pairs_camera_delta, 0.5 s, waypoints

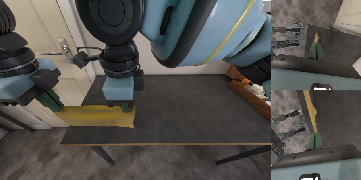R -26 48 258, 1 73 69, 0 -69 73, 2. L -227 47 260, 1 73 68, 0 -68 73, 2. Base. Head 0 43. Camera 362, 0 -73 -68

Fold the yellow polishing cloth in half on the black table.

R: position x=+0 y=+1 z=+1 grip=-1 | L: position x=+0 y=+1 z=+1 grip=-1 | base forward=+0 left=+0 turn_left=+0.0 | head pan=+0.0 tilt=-0.1
